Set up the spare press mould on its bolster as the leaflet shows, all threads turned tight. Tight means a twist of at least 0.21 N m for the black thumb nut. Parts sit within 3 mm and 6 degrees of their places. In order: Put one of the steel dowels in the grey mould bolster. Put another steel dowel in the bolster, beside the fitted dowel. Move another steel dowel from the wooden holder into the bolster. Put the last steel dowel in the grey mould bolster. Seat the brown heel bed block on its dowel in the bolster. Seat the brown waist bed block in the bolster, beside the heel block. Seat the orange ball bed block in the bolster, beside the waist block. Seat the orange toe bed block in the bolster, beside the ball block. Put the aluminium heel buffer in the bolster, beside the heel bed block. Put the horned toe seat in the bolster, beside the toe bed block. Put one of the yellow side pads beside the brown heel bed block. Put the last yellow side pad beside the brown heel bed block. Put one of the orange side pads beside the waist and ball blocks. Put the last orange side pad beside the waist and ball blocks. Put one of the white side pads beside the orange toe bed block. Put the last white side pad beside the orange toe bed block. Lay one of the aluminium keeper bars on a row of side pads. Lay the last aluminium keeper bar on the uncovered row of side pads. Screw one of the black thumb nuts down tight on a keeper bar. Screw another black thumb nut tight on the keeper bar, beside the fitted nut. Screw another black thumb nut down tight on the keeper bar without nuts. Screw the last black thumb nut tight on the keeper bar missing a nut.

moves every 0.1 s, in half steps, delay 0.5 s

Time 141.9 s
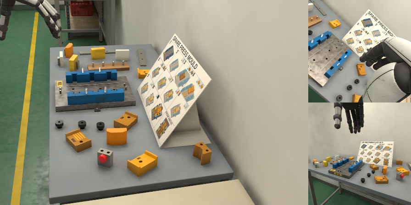C531 R403600515500600500591500542136t521485675i530648677m506649678r482650673l460647646e278536464

hold
Ri499500500m500498500
Ri497500500m500473498r500485502l500497502
Ri494500500m501437479r501441491l502469509
Ri493500499m502425446r502418458l509424494
Rm503449441r503434425l510416453
Rm502481461r502473443l505453435
R500500500r501495475l502490452
Rm500499492l500501485
Ri500501500m500500493r501501493l501500494
R492508512500504500500t500506501i500496500
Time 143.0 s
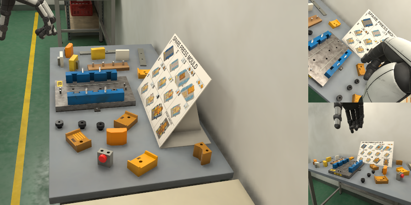C531 R403600515500600500591500542102t521484675i523645677m507571636r484570642l467582647e278536464

R480520535501510498500t500511501i500490500
R469534559501516498500t500513501i500488500
R462544574501522498500t500513500i500489500
R458550581501524498500t500512500i500488500
R457550583501524496500t500512500i500489500
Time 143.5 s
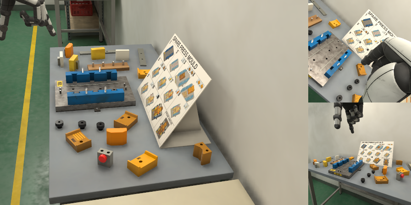C531 R403600516500600500591500542097t521485675i522643678m509562606r486557596l470555586e278536463

R456552586503524497500t500512500i500489500
R454556592503526499500t500511500i500488493
R450560599503530499500t500509498i500488487
R448566605501530498500t500509493i501489480
R448566603501530498500t500510485i502490486
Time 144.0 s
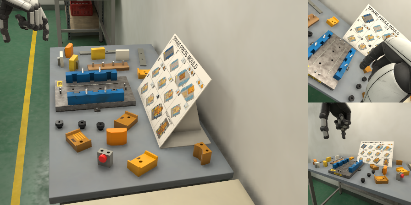C531 R394611534502600500597499524065t522506677i522623678m509562605r486557594l470555585e282536459

R456554586500526500500t500507486i502490493
R464542568502520501500i501490499
R478526539502512501500t502507492i501495500
R494510513t502511494i500495500
Rt502510496
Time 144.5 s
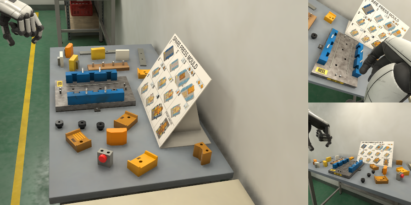C531 R381628560505600499600495496037t522524672i523602660m509562605r486557594l470555585e297535475

Rt501507499i500497500
Rt500503500
hold
Rt500502500
R500496494t500500499i500498499
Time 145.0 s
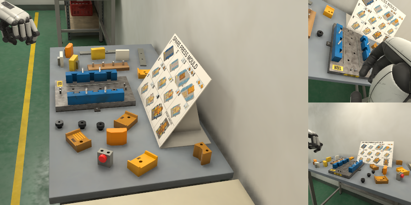C531 R375636573506600498598494483018t524537655i524591657m509562605r486557594l470555585e301536487

Rt501503499i501495498m500500498r499500497l500501498
Rt500501500i500499500m500500501r499500500l500501500
Rt500504499i500497499m500500499r500500498l500500499
Rt500501501i500502501m500500502r500500501l500499501
hold
B505504498
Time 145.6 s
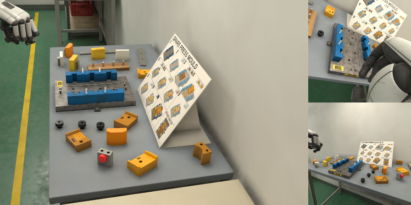C531 R375636573505600498598494483011t524543654i525588656m509562605r486557594l470555584e301536486

Rm500501500 B513511495
B522518491
B529524488
B536530486
B541534484
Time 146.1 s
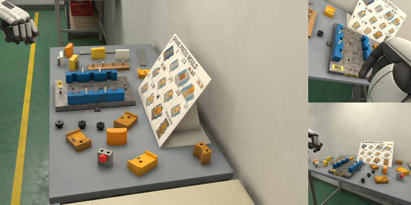C531 R375636573505600499598494483009t524545655i525588657m509561606r486557594l469555584e301536486

B547538481
B549540480
B551542479
B550541480
B549539481
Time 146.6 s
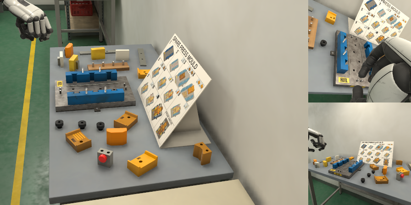C531 R390635588506600499597494478009t524545655i525589657m509562605r486557594l469555584e312536505

B546537482
B541534483
B535530485
B528524488
B521517492
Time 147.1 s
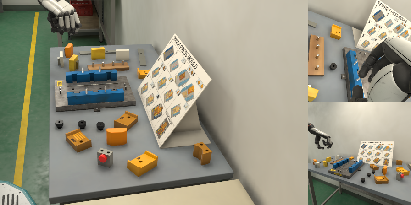C531 R413636609505600498596494472009t524545655i525589657m509562605r486557594l469555584e328536529

B513510495
hold
hold
B500500500
R500504500
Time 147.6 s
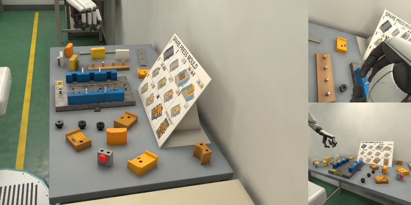C531 R433636625505600497594495466009t524545655i525589657m509562605r486557594l469555584e344536550

R502520500e502518502
R498536498e500536500
R499546496e500544500
R501546496e502542502
R501544496e502542502
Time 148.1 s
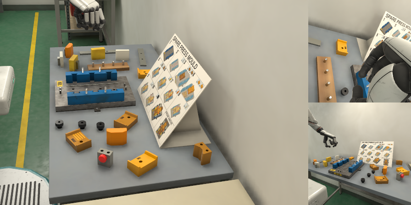C531 R435636626505600498594494466009t524545655i525589657m509562605r486557594l469555584e347536553

R498536498e500542500
R498520498e497536495
hold
hold
hold
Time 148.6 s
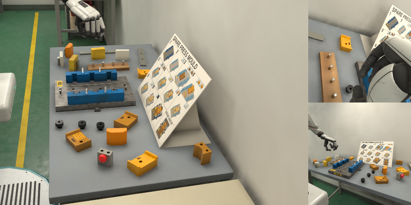C531 R435648626505600497594494466009t524545655i525589657m509562605r486557594l469555584e347547554

hold
hold
E497504
E487517
E479527
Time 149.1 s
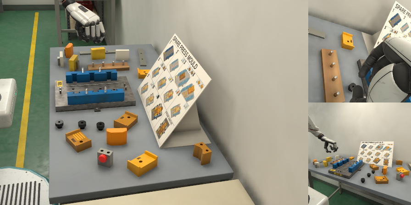C531 R435651626505600498594494466009t524545655i525589657m509562605r486557594l469555584e347552554

E481526
hold
hold
hold
hold
hold
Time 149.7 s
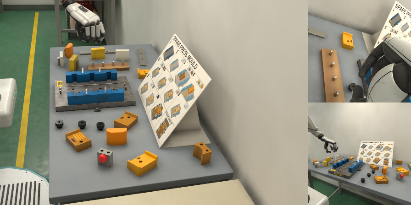C531 R435651626505600498594494466009t524545655i525589657m509562605r486557594l469555584e347552554

hold
R502524500
R502554500500502500500
R502582498
R500592498
R498580498502500500500
R498558498
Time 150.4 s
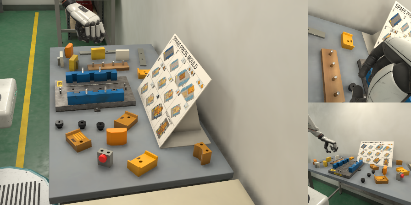C531 R435651626505600498594494466009t524545655i525589657m509562605r486557594l469555584e347552554

R498528496
hold
R498498498
hold
hold
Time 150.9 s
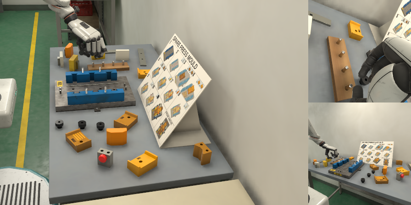C531 R436673627505600497593495465009t524545655i525589657m509562605r486557594l469555584e353555563

hold
R504512496
R506524496
R504530496
R502526496
R500516496
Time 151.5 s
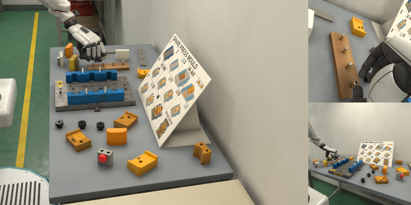C531 R436675626505600498593495465009t524545655i525589657m509562605r486557594l469555584e353555563

R498504498
hold
hold
Rt500503500i500497500
Rt500505500i500495500
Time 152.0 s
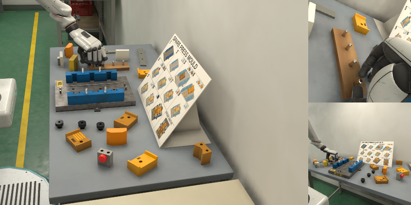C531 R437681626505600498594495465009t524545655i525589657m509562605r486557594l469555584e356556567

Ri500494500
Rt500503500i501494500
Rt500503500i501494500
Rt500503500i501494500
Rt500504500i500494500
Rt500501498i500498498r500500499
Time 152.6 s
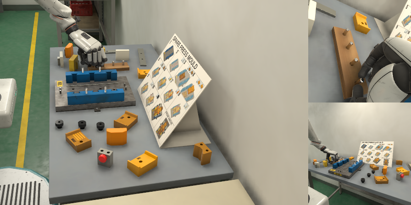C531 R437682626505600498593494465005t525548655i525586657m509562605r486557594l469555584e356556567

Rt501504496i501496496m500500496r500500496l501501497
Rt501507496i501493495l501501496
R500494498t501506497i501494497m500500495r500500496
R500476498t501507498i501494497m500500495r500500496l501501496
R500450498r500500496
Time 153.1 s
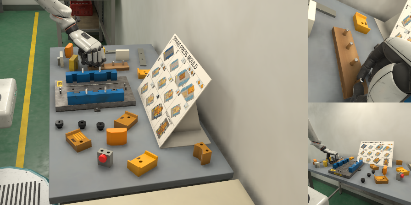C531 R437682626505600498593494465000t524551656i526579658m509562605r486557594l469555584e356556567

R500416496m500500496r500501496l501501497
R499396490500506500500m500500496r500501496l500501497
R494396468500528500500
R488414441498550500500i501493497m500500496r500501496l500501497
R485450423498564500500
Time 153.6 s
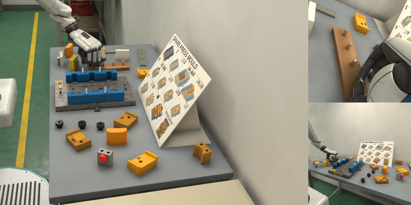C531 R437680626505600498593494465000t525552654i526578656m509562599r486557588l470556580e355556566

R483484413498572502500m500501497r499502498l500501498
R482500409496576502500
R482502409496576502500m500501498r499502499
R482502409496576502500
R482500407496576502500
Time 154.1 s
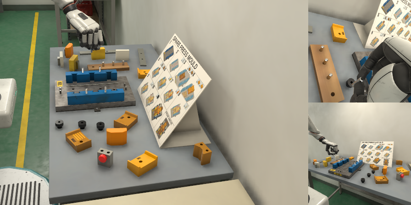C531 R435654617505600498581494442000t525552654i526578656m509562592r486558582l469558574e349552555

R482500409496576502500
R482504409496576504500
R482516407496576504500
R482534411496572504500
R486568435496552504500
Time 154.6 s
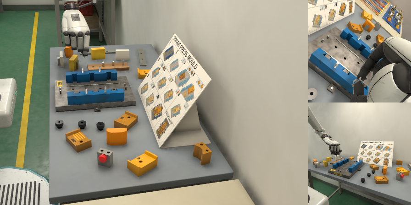C531 R429654593502600495524495403000t525552654i526578656m509564589r485561580l469559573e353553556

R492594461496530502500
R495586484498514500500
R496558494
R496528498
hold
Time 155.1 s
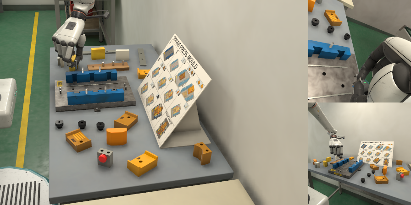C531 R424659570496600495457494410000t525552654i526578656m509564589r485561580l469559573e361554554

hold
Rt500504498i501495498r500501499
Rt500502499i501497499m500500501
R496498502496500498500m500500502r500500501l501500501
R494498504494500496500t500503499m500500503
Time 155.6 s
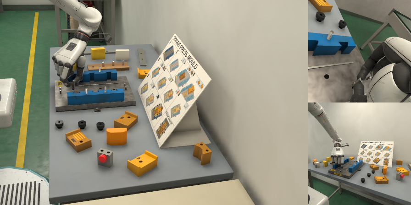C531 R424676567495600494449492414000t525552654i526578656m509564589r485561580l469559573e367557557

R494500502496500498500r500499502l501499502
hold
hold
hold
R498498498498500500500
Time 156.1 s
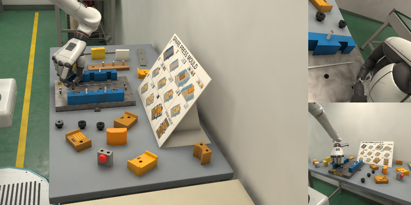C531 R423676567497600492449492414000t524552654i527578657m509564590r486561580l469559573e366557558

hold
R500500500
R500502500
R498506498
R498508498
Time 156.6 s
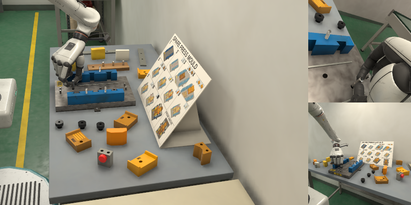C531 R423676567497600491449491414000t524552654i527578657m509564592r486560582l469558575e366557558

hold
hold
hold
R500508498
R498516498
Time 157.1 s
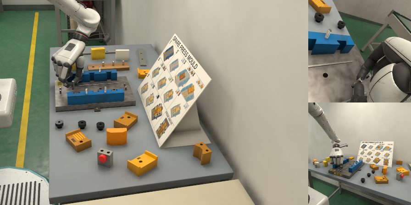C531 R423677567497599490449490415000t524552654i527578657m509564592r486560582l469558575e367558559

R498514498m500499501
Rt500504498i500495497m500500499r500500499l500500499
Rr500501498l500501499
Rt501505498i501494497m500501498l500501498
Rt501504498i501495498m500500499l500500499
R498502500t500501499i500498499m500499500r500499500l500499500
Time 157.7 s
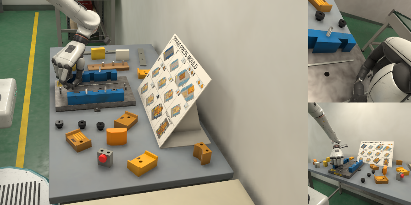C531 R423679567497600490449490415000t525552654i527578657m509564592r486560582l469558575e368558559

Rt500499500i500501500m500500501r500499501l500499501
Rt500498500i500502500m500500501
Rt500497500i500502500
Rt500496500i500502499
Rt499492501i499507500m500499502r500500502l501500502
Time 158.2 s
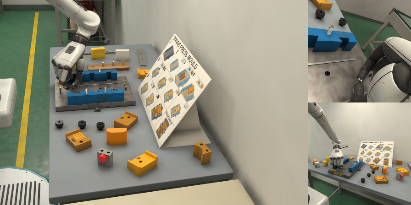C531 R423679567497600492449491415000t525552654i526578657m509564590r486561580l468559573e368558559

Rt499489502i499508500m500499507r500498506l501499505
Rt498488502m499500509r500499506l501499504
Rt497489502m499500508r500499503
Rt497490501m500498505r500500503l500500502
R500500506496498502500t496490501m500499504r500500503l500500502
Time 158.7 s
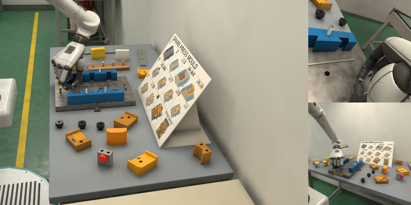C531 R423679567497600492449491415000t526551654i526581656m509563591r486560581l468558574e368558559

R500496506m500500503r500500503l501500502
R499478508r500500503l501500502
R501454510t496492502r500500503l500500502
R505428522496492500500t495493501r500499502l500500502
R511416541498486500500t495495501r500499502l500500502
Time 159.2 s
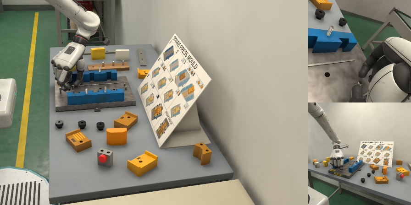C531 R423680566497600492448492415009t526545654i525589657m509562602r486558588l469557579e368558558

R525432574500476500500t498501500l501499502
R538462601500468500500t502507500
R543486617500462500500t503508499
R542498619502462500500
R545500619504462500500
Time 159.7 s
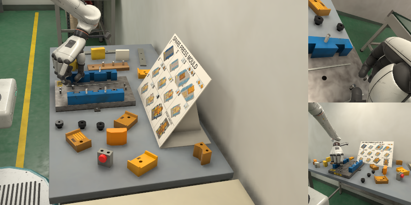C531 R424671568497600491450491414016t524538655i525589657m509561605r486558593l469557582e365556557

R545500619506462500500
R545502619506460500500
R541508613506462498500
R534532596506468498500
R527558574506474498500
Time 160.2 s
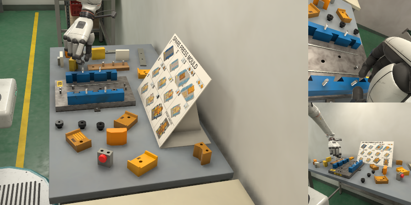C531 R433661595498600491477491403010t524544655i525589657m509561605r486557594l470556584e368561568

R515564541
R505550516504494498500
R500526504
hold
hold
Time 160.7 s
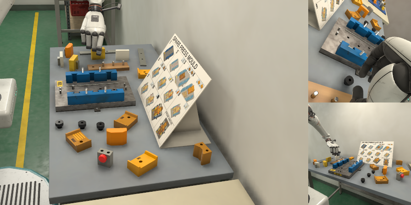C531 R445664626499600493510493401010t524544654i525589657m509561605r486557594l470556584e375574586

hold
R498512494
R499524492
R501528492
R500524496
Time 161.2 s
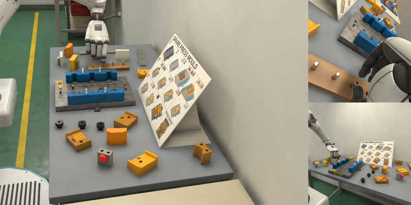C531 R447675632500600494516495402010t524544654i525589657m509561605r486557594l470556584e377579590

R498516498
hold
hold
hold
hold
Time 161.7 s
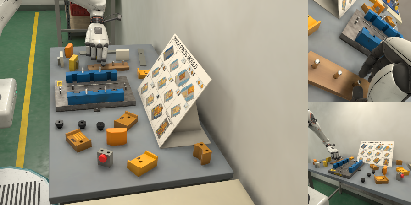C531 R448680631500600495517495402010t524544654i525589657m509561605r486557594l470556584e378580591

Rt500499500i500497500
Rt500502500i500495500
Ri500494499
Rt500504500i500494499
Rt500504500i501495500
Rt500504500i500495500
